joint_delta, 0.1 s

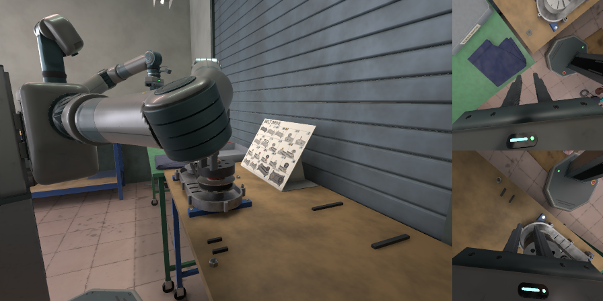R joints 122 89 -97 139 -70 105 46, 337 -425 1005, 0 0 -100, -11 99 0, 32. L joints 120 43 -89 108 118 -103 14, 519 228 1142, 0 0 -100, -80 -60 0, 31. Torso joints 628. Base. Camera -72 -932 1188, 67 71 -21, 72 -69 -1

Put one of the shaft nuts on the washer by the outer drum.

R513615494497457554222500 L501499500498501498499500 T499 B500500500
